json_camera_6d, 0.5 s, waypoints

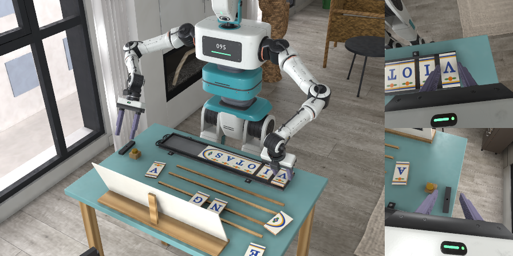R -315 32 2043, -22 98 3, -89 -21 41, 70. L 377 193 1821, 29 54 79, 84 25 -48, 54. Base. Camera 1168, -4 -85 -52
{"right": {"position": [-0.315, 0.032, 2.043], "rotation": [-0.407, -0.060, -0.912, -0.887, -0.214, 0.410], "gripper": 0.070}, "left": {"position": [0.377, 0.193, 1.821], "rotation": [0.458, -0.806, 0.375, 0.840, 0.254, -0.480], "gripper": 0.054}, "base": [0.000, 0.000, 0.000]}

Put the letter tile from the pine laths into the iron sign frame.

{"right": {"position": [-0.315, 0.032, 2.042], "rotation": [-0.408, -0.059, -0.911, -0.886, -0.216, 0.411], "gripper": 0.070}, "left": {"position": [0.374, 0.199, 1.828], "rotation": [0.462, -0.803, 0.376, 0.840, 0.261, -0.475], "gripper": 0.069}, "base": [0.000, 0.000, 0.000]}
